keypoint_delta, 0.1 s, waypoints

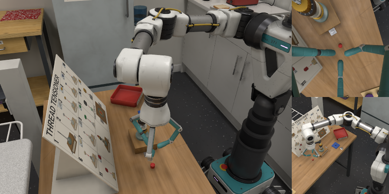R 28 574 499, 0 100 0, 75 0 -67, 24, tips 0 -20 165, 15 9 164, -15 9 164. Camera 640, 1 58 81, 100 -1 0

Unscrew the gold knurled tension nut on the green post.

R495462513495501508510500495t500498501i505503502m495502502
